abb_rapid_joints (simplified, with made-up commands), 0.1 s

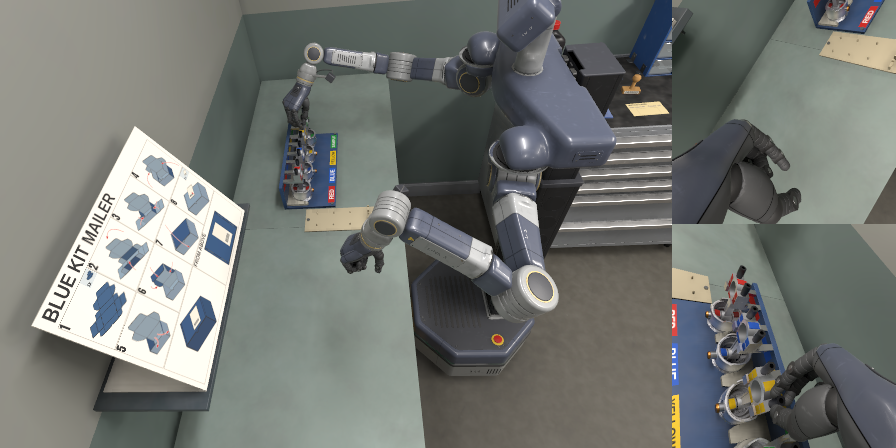R joints 40 77 -58 48 85 -78 -47, 647 -300 157, 0 0 -100, 67 74 0, 4, tips 15 37 124, 24 56 126, 6 55 125, -10 40 64, -21 39 57. L joints 78 87 -63 96 92 -96 -7, 419 372 241, -24 11 -96, -88 40 26, 12, tips 15 -27 124, 15 -65 125, 7 -43 74, -10 -40 66, -22 -39 60. Torso joints 591. Base. Camera 408 928 1074, 9 -64 -77, -100 -3 -9
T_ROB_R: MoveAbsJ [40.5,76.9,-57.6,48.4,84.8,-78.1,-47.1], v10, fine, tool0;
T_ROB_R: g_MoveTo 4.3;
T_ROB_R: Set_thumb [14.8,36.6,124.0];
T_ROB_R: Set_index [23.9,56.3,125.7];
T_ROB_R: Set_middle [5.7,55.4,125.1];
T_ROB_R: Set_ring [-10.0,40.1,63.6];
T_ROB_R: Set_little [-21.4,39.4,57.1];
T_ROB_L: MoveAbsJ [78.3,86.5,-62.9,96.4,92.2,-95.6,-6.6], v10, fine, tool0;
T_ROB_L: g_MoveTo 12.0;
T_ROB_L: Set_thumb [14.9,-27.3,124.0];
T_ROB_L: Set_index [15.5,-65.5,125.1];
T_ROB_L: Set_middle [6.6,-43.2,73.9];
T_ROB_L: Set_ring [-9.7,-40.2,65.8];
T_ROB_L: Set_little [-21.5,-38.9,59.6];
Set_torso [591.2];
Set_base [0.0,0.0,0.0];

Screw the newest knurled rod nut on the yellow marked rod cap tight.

T_ROB_R: MoveAbsJ [44.2,74.7,-59.9,58.9,76.5,-72.6,-26.7], v500, fine, tool0;
T_ROB_R: g_MoveTo 0.0;
T_ROB_R: Set_thumb [16.0,49.3,120.1];
T_ROB_R: Set_index [22.0,47.2,122.6];
T_ROB_R: Set_middle [5.4,49.7,121.8];
T_ROB_R: Set_ring [-10.0,40.1,60.6];
T_ROB_R: Set_little [-20.4,40.4,55.1];
T_ROB_L: MoveAbsJ [78.3,86.6,-62.9,96.5,92.3,-95.6,-6.5], v10, fine, tool0;
T_ROB_L: g_MoveTo 11.7;
T_ROB_L: Set_thumb [14.7,-27.2,124.0];
T_ROB_L: Set_index [14.5,-65.6,124.8];
T_ROB_L: Set_middle [6.5,-43.2,73.9];
T_ROB_L: Set_ring [-9.8,-40.3,65.9];
T_ROB_L: Set_little [-21.3,-38.8,59.6];
Set_base [-0.2,0.0,0.0];
